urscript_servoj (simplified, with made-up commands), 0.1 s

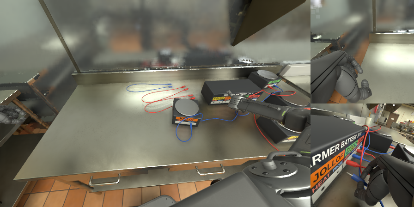R joints 28 84 -57 82 29 -62 141, 416 -694 25, 39 -25 -89, -28 -95 14, 1, tips 15 29 91, 16 47 92, 6 38 54, -9 36 48, -18 34 44. L joints 117 79 -121 103 86 -37 57, 561 360 209, 20 -50 -84, -94 -34 -2, 8, tips 15 -25 90, 15 -54 91, 5 -36 62, -8 -34 55, -18 -33 50. Torso joints 788. Base. Head -20 45. Camera 129 -28 561, 66 -24 -71, -34 -94 0
right: servoj([0.4914, 1.4682, -0.9951, 1.4380, 0.5126, -1.0900, 2.4551])
right: rq_move(252)
right: set_thumb([0.015, 0.029, 0.091])
right: set_index([0.016, 0.047, 0.092])
right: set_middle([0.006, 0.038, 0.054])
right: set_ring([-0.009, 0.036, 0.048])
right: set_little([-0.018, 0.034, 0.044])
left: servoj([2.0455, 1.3852, -2.1058, 1.7906, 1.4973, -0.6416, 0.9908])
left: rq_move(229)
left: set_thumb([0.015, -0.025, 0.090])
left: set_index([0.015, -0.054, 0.091])
left: set_middle([0.005, -0.036, 0.062])
left: set_ring([-0.008, -0.034, 0.055])
left: set_little([-0.018, -0.033, 0.050])
set_torso([0.788])
set_base([0.000, 0.000, 0.0000])
set_head([-0.3484, 0.7844])

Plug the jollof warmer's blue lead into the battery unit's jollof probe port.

right: servoj([0.5317, 1.4309, -0.9762, 1.3864, 0.5635, -1.1327, 2.3223])
right: rq_move(255)
right: set_thumb([0.015, 0.033, 0.088])
right: set_index([0.016, 0.043, 0.090])
right: set_middle([0.006, 0.038, 0.053])
left: set_thumb([0.015, -0.024, 0.091])
left: set_index([0.015, -0.055, 0.091])
left: set_middle([0.005, -0.037, 0.063])
left: set_little([-0.017, -0.033, 0.050])
set_base([0.000, 0.000, -0.0005])
set_head([-0.3457, 0.7845])
